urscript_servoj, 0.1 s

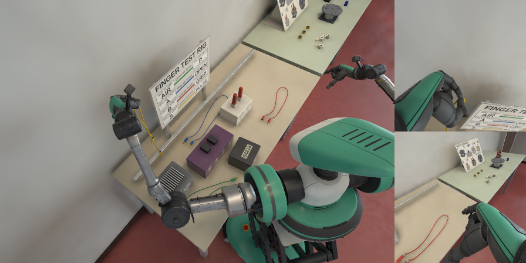R joints 46 82 -26 101 -90 58 -125, 553 -372 246, 17 60 -78, 90 -42 -13, 72, tips 15 -12 123, 16 105 124, 6 44 74, -10 40 67, -22 39 60. L joints 3 88 62 85 -98 84 -116, 437 575 532, 66 -45 -60, -56 -83 -1, 0, tips 18 -38 107, 19 -51 108, 7 -45 63, -10 -43 55, -22 -42 51. Torso joints 234. Base. Camera -164 454 1185, 53 -9 -85, -24 -97 -5
servoj([0.8014, 1.4322, -0.4478, 1.7625, -1.5789, 1.0092, -2.1884]) # right
rq_move(64) # right
set_thumb([0.015, -0.012, 0.123]) # right
set_index([0.016, 0.105, 0.124]) # right
set_middle([0.006, 0.044, 0.074]) # right
set_ring([-0.010, 0.040, 0.067]) # right
set_little([-0.022, 0.039, 0.060]) # right
servoj([0.0481, 1.5374, 1.0809, 1.4846, -1.7184, 1.4723, -2.0323]) # left
rq_move(255) # left
set_thumb([0.018, -0.038, 0.107]) # left
set_index([0.019, -0.051, 0.108]) # left
set_middle([0.007, -0.045, 0.063]) # left
set_ring([-0.010, -0.043, 0.055]) # left
set_little([-0.022, -0.042, 0.051]) # left
set_torso([0.234])
set_base([0.000, 0.000, 0.0000])

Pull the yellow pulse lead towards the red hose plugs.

set_index([0.016, 0.106, 0.124]) # right
set_ring([-0.010, 0.040, 0.066]) # right
set_little([-0.021, 0.039, 0.059]) # right
servoj([0.0493, 1.5384, 1.0819, 1.4822, -1.7180, 1.4743, -2.0343]) # left
rq_move(254) # left
set_thumb([0.018, -0.044, 0.104]) # left
set_index([0.020, -0.046, 0.105]) # left
set_middle([0.007, -0.044, 0.063]) # left
set_ring([-0.010, -0.043, 0.056]) # left
set_little([-0.021, -0.042, 0.051]) # left
